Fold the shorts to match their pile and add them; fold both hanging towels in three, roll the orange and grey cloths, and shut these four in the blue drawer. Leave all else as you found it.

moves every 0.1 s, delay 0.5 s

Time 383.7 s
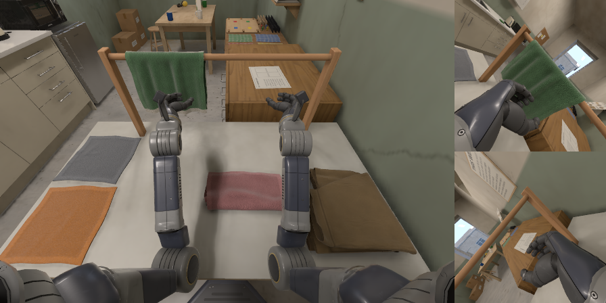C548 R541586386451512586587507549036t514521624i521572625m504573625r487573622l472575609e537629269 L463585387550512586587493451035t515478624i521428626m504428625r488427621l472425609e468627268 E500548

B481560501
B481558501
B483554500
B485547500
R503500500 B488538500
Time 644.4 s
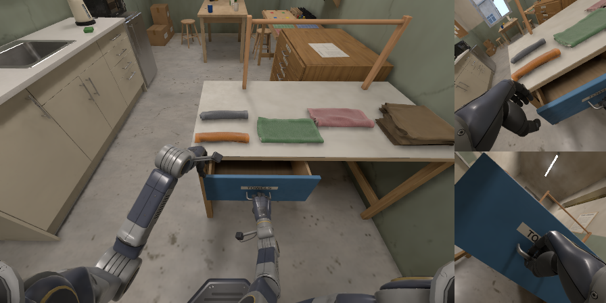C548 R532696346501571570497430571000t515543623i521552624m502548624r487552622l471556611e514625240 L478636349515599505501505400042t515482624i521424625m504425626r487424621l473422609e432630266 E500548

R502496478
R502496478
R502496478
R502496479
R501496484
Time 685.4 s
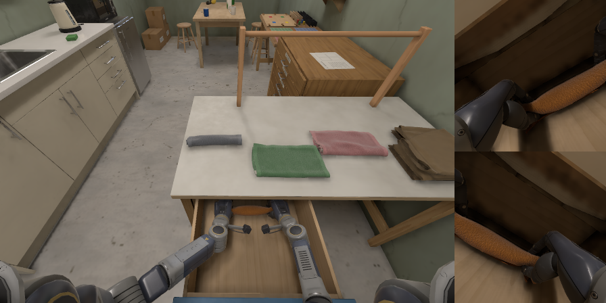C548 R548704340484593532500467595007t516529625i521552626m504550627r487548622l472586610e550635229 L503704340515594532500532405006t518468625i526447626m506448628r487451622l472451610e440635251 E500548

R500499499497500500500t500495499i500505499r501504499 L500500499498500500500t499517497m500493499r501494499l501494499
R500499500498501500500i500502500r502502500 L500500499498500500500t499513497
R500498500t499500500 L500500499498500500500t499509499i500501500
Rt500501500 L500499499t499505500r500499500
R500498499 Lt499501501
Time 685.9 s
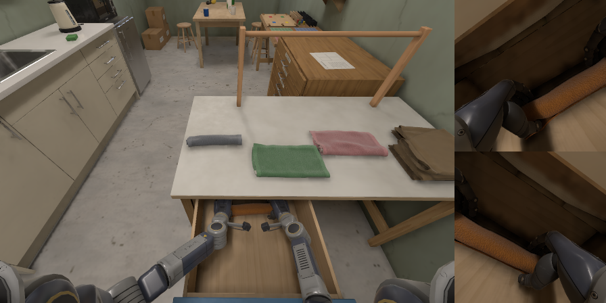C548 R548703340485595528499472596061t515507625i521584625m504582626r485585622l473588610e550635230 L503703340516595528500528404060t516491624i521413625m504418626r488418622l471414610e439635251 E500548

L500499499t499498500
R499498499 L500498499t500497500
R499498499 Lt500495500
R500498499 L499497500t500495501
R500498500 Lt500495501
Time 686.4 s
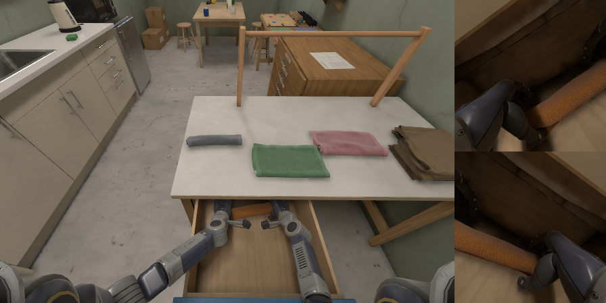C548 R549702340485595526500474596065t515507624i521586625m504586625r487587622l473587610e550635230 L503703340516596525500525403073t515501623i521414625m504413625r488413622l472411609e439635252 E500548

R500498500 L500498499t500496501
R500497500 L500498499
hold
R500498499 L499498500
hold
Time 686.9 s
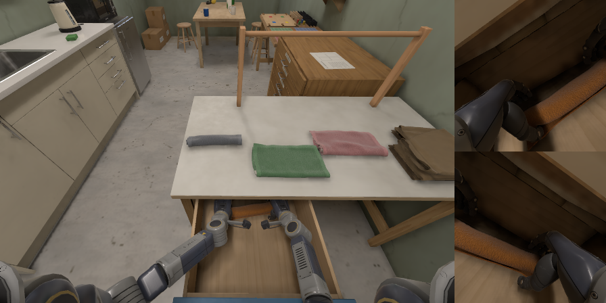C548 R548702340485595526500474596064t515507624i521586625m504586625r487587622l473587610e550635229 L503702340516595525500526403066t515495624i521414625m504413625r488413622l472411609e439635251 E500548

L500498499
R499499499
R499498499
hold
R500499500 L500499500
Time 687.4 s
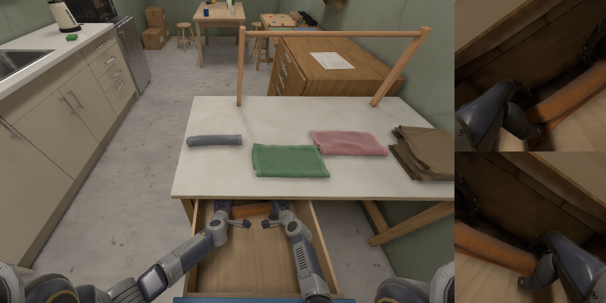C548 R549701340485595526500474596064t515507624i521586625m504586625r487587622l473587610e550635229 L502701340516595525500526403065t515493624i521414625m504413625r488413622l472411609e439635250 E500548

hold
L500499499
hold
R500499499
hold
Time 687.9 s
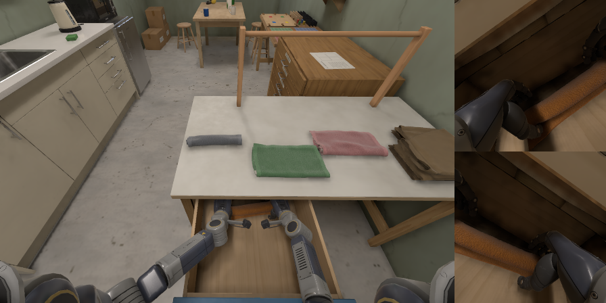C548 R548700340485595526500474596064t515507624i521586625m504586625r487587622l473587610e550635229 L503701340516595525500526403065t515493624i521414625m504413625r488413622l472411609e439635250 E500548

hold
L499499500
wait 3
R499499498 L500500497
L500500495
R500500497500499500500 L500499493
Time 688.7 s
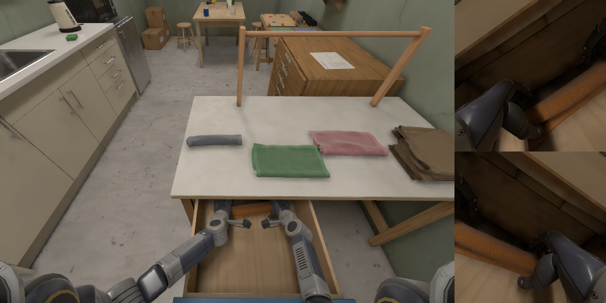C548 R548700340485595526500474596064t515507624i521586625m504586625r487587622l473587610e550635229 L502700340516595525500526403064t515493624i521414625m504413625r488413622l472411609e439635250 E500548

R500499496 L499499493
R500499496 L499499493
R500499496 L500500492
R500500495499500500500 L500500492
R500500495 L500500491
R500499495 L500499491
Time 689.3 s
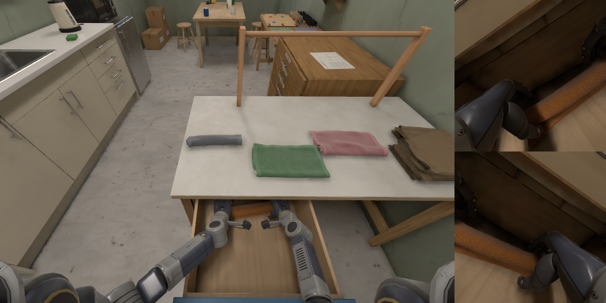C548 R548700339485595526499474596064t515507624i521586625m504586625r487587622l473587610e550635228 L503700338516595525500526403064t515493624i521414625m504413625r488413622l472411609e440635247 E500548

R500499495 L500499491
R500499494 L500499490
R500499494 L500499489
R500499494 L499499489
R499499493 L499499490
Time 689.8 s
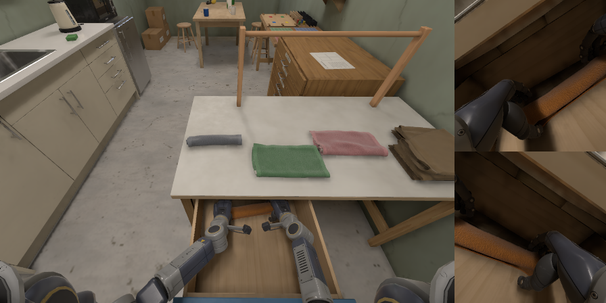C548 R548700337485596525499475597064t515507624i521586625m504586625r487587622l473587610e550634226 L503701334516595525500526403064t515493624i521414625m504413625r488413622l472411609e443636240 E500548

R499498493 L500499490
R500497494 L500498491
R500495494 L500495493
R500493494 L500493494
R500492495 L500491494
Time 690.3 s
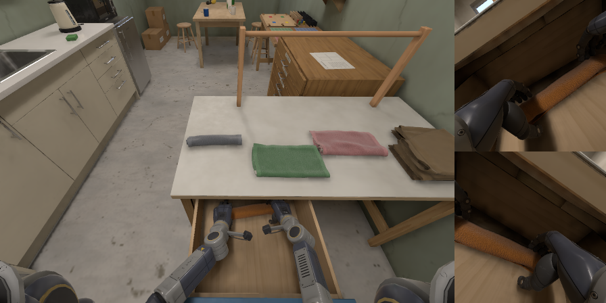C548 R548700335485596525499475597064t515507624i521586625m504586625r487587622l473587610e549634224 L502700329516595525500526403064t515493624i521414625m504413625r488413622l472411609e447635231 E500548

R500492495 L500491495
R499492494 L500492496
R499493493 L499494496
R500494493 L499494496
R500495493 L500494497
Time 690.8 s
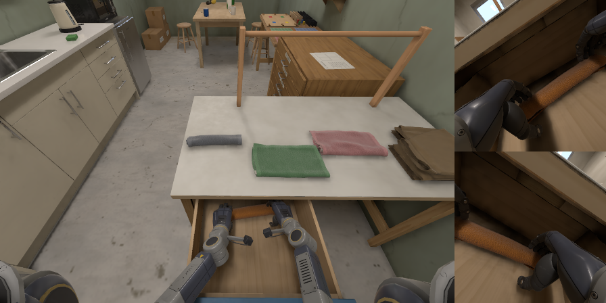C548 R548698332485596525499474597064t515507624i521586625m504586625r487587622l473587610e548633220 L503698325516595525500526403064t515493624i521414625m504413625r488413622l472411609e450634225 E500548

R500494493 L500495498
R500495493 L500496497
R500496493 L500496497
R500497493 L500496498
R499497494 L500497499
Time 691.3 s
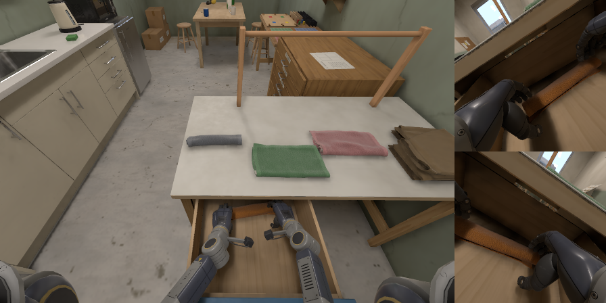C548 R548694328485596525499474597064t515507624i521586625m504586625r487587622l473587610e547631217 L502694323516595525500526403064t515493624i521414625m504413625r488413622l472411609e452633222 E500548

R499498495 L500497499
R500499497
hold
R500499499
hold
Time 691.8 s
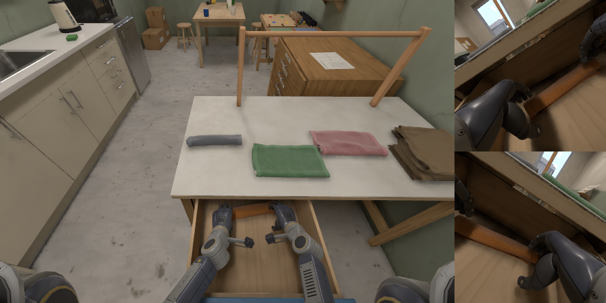C548 R548692325484596525499475597064t515507624i521586625m504586625r487587622l473587610e547630213 L503692323516595525500526403064t515493624i521414625m504413625r488413622l472411609e452633220 E500548

R500498498t500497500i500504500m500504500r500504500l500505498 L499499498t500504500i500496500m500496500r500496500l500496499
R500493493499500500500t500495500i500505500m500505500r500505500l500506498 L500494494t500505500i500495500m500495500r500495500l500495498
R501488487498500500500 L500487489498500500500m500496500
R500484484497500501500 L500483486497500500500l500497499
R500482483497500500500 L500482485497500500500
R500480484496500500500 L500481486496500500500
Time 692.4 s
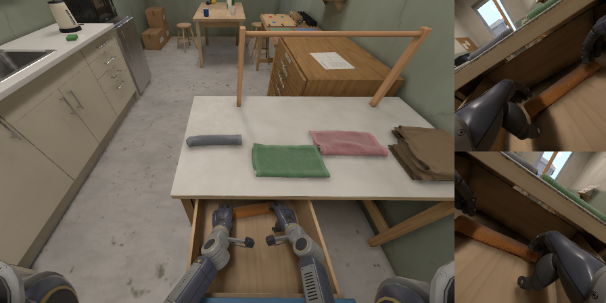C548 R548692324484596525499475597065t515507624i521586625m504586625r487587622l473587610e547630212 L503692322516595525500526403065t515493624i521414625m504413625r488413622l472411609e452632220 E500548

R499479486496500500500 L499479488496500500500
R498477490496500500500 L498477491496500500500
R498475493496500500500 L498475494496500500500
R498472495497500500500 L498472496496500500500
R497470497497500500500 L497470497497500500500
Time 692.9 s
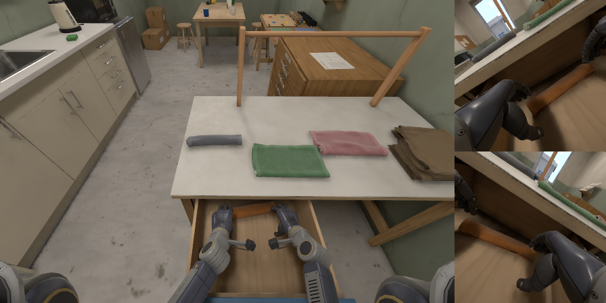C548 R549684317484597521499479598074t515502624i521591625m504591625r487592622l473593608e543626206 L503684316516596521501522402074t515498624i521409625m504409625r488408622l472407608e453630213 E500548

R495467499497500500500 L496467498497500500500e501502504
R494465500497500500500 L494465500497500500500
R493465501497500500500 L493465501497500500500
R492465502497500500500 L492466502497500500500
R490467503497500501500 L491467503497500500500
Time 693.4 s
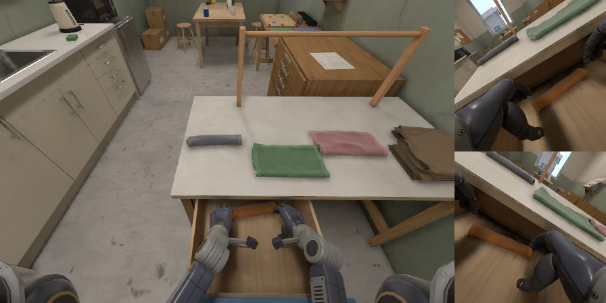C548 R548671312484598514500486599074t515502624i521591625m504591625r487592622l473593608e541625204 L502671312516598514501514401074t515498624i521409625m504409625r488408622l472407608e452630212 E500548

R489469506497499501500 L489468506
R486470512498499500500 L486469512498500500500
R483470518 L483470518498500500500
R480472523499500500500 L480473523
R479477526498500500500 L479478526499500500500
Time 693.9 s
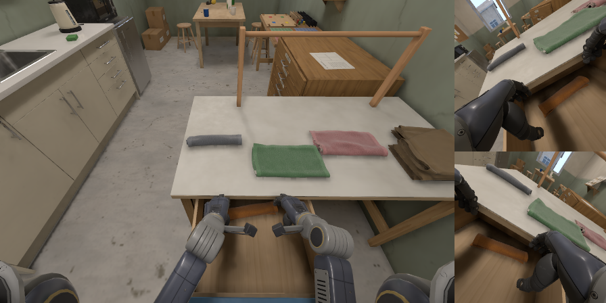C548 R544652313484598509500491600074t515502624i521591625m504591625r487592622l473593608e543629211 L498652313516598509501509400074t515498624i521409625m504409625r488408622l472407608e450633221 E500548

R480485527 L480484527499500500500
R481491528 L482491528499500500500
R482494528 L483495529
R483496530 L483496530
R484497532 L483496532
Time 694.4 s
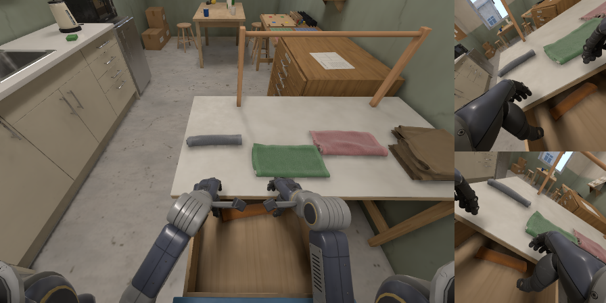C548 R535636321484599505499495600074t515502624i521591625m504591625r487592622l473593608e552636235 L489637321516599506501506400074t515498624i521409625m504409625r488408622l472407608e440635247 E500548

R484497534 L484497534e485489525
R485497534 L485497536
R486497535 L485498536
R487498535 L486498535
R487498535e501486531 L487498535
